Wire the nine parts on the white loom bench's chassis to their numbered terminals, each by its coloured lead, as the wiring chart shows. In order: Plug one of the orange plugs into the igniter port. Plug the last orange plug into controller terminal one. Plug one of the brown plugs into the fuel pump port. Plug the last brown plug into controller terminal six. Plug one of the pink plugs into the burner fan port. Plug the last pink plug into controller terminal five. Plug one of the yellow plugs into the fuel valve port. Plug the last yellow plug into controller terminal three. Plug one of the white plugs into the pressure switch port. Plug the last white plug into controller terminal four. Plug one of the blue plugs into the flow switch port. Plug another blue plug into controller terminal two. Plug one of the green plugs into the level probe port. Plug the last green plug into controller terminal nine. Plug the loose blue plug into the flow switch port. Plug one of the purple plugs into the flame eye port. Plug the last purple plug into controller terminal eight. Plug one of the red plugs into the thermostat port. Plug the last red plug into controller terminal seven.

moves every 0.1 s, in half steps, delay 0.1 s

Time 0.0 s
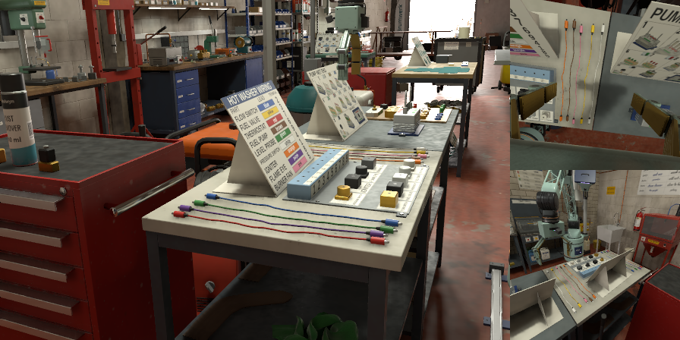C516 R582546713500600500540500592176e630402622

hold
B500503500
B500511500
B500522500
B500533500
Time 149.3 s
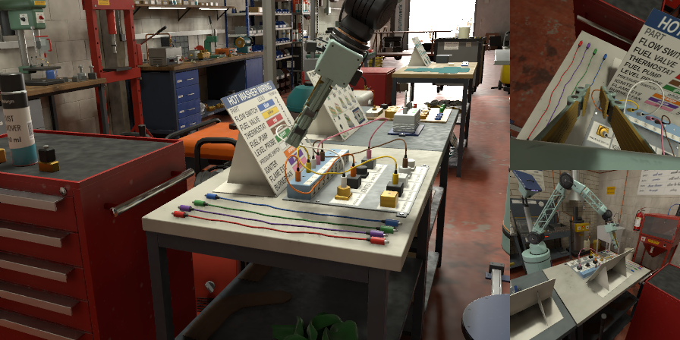C516 R522563556451586516517491598026e650423590

R429538503501516525500
R432538509501516525500
R438538514503514527500
R441536517503514527500
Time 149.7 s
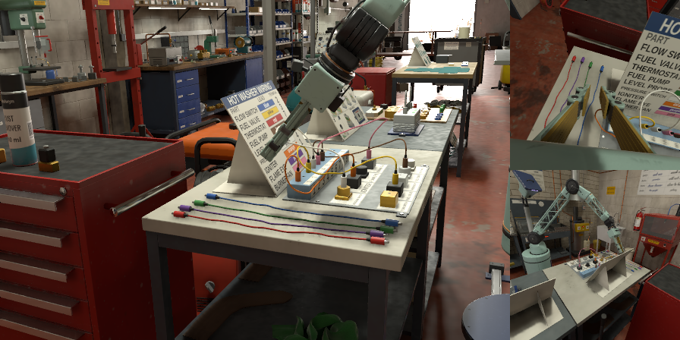C516 R506573558439576525531494595026e638434582

R444534519502514524500
R446534524502512521500
R452534526504510520500
R453534528502510518500
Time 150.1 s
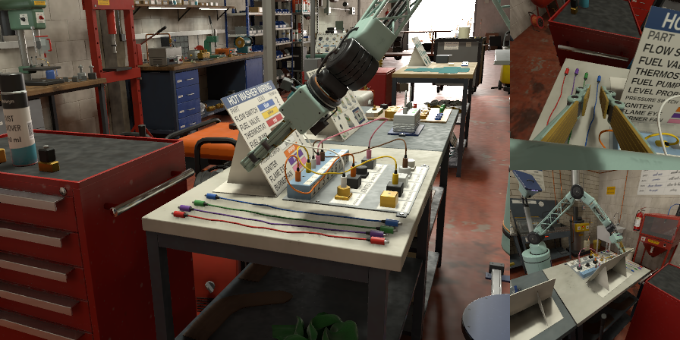C516 R496579562433568531540497592026e631442578

R455534529501508514500
R456532530502504510500
R458532532
R457530529
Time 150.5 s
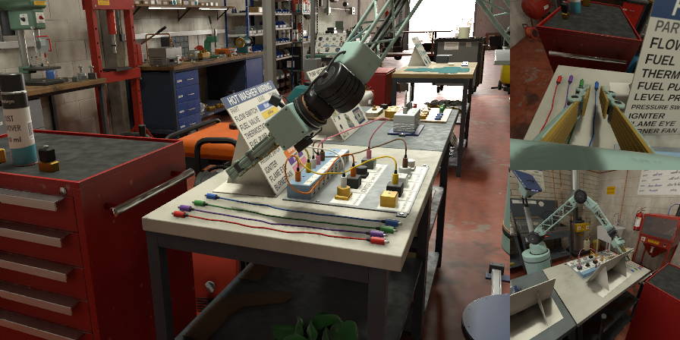C516 R486587568430562535545499589026e620452577

R460530529500500503500
R464526527
R473520521
R481512512
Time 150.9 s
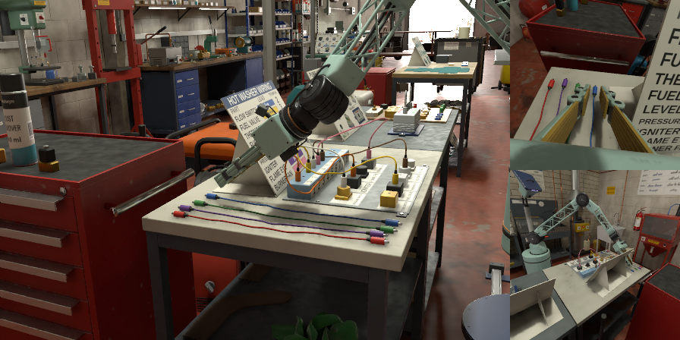C516 R478593574430562536545499589026e614458579

R489506506
R493506505
hold
hold
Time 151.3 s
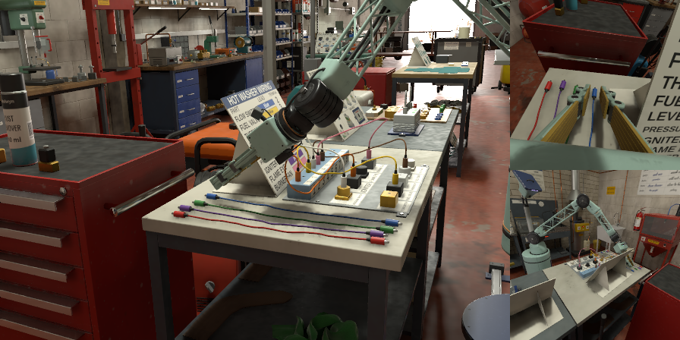C516 R476594574430562536545500589026e613460580

R496510504
R489520509
R482532511500502500500
R482532511
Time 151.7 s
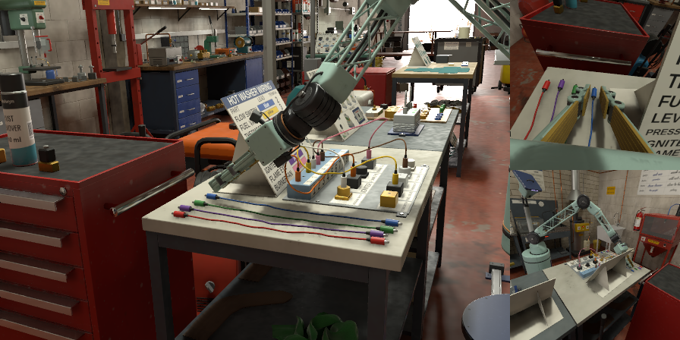C516 R475597576430562536545500589026e612461580

R485530508
R489526506
R493516502
hold
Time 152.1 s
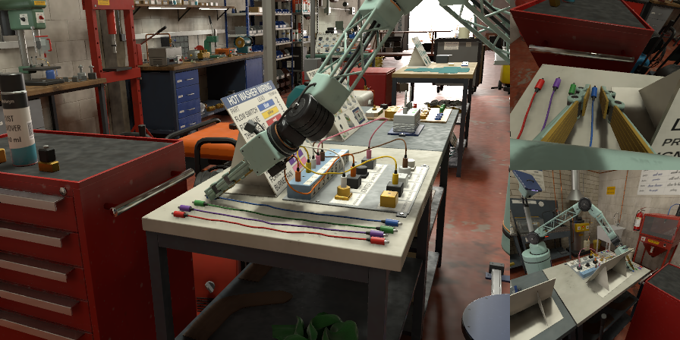C516 R472603577430562536546500589026e607466580

R499504501
hold
hold
R500504500500500500490
R500504500500500500490
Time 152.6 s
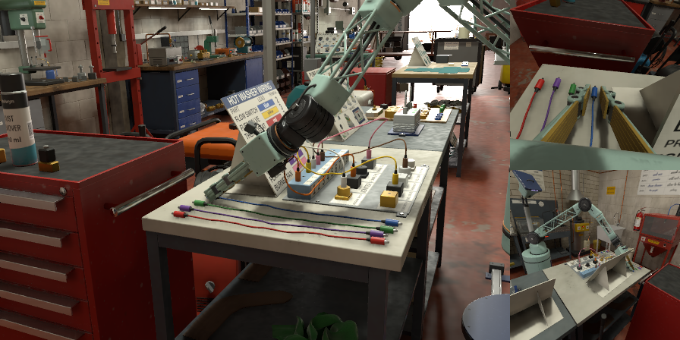C516 R472603577430561536546500589026e607467580

R499504501500500500490
R499504501500500500484
hold
hold
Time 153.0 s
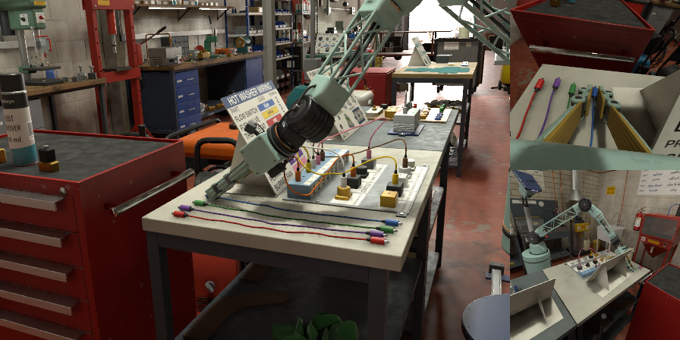C516 R472603577430561536545500589014e607467580

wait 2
R501480499
R504454496
R515426487498502496500
R526418478497502492500
